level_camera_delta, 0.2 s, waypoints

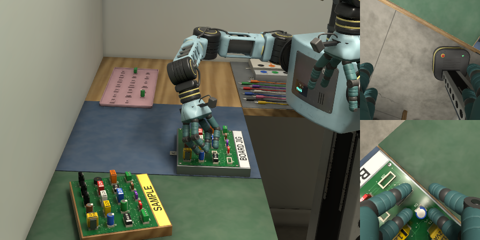R 103 677 1352, 34 86 -37, -73 -1 -69, 20, tips 19 -18 131, 19 18 131, -19 18 131, -19 -18 131. L 355 401 1082, 0 100 0, -44 0 90, 112, tips 19 66 131, 19 -66 131, -19 -66 131, -19 66 131. Base. Camera 755, 2 40 91, 100 -5 0

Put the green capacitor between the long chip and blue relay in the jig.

R483481540500514500501t500499500i500500500m500500500r500500500 L500500500 B500500500
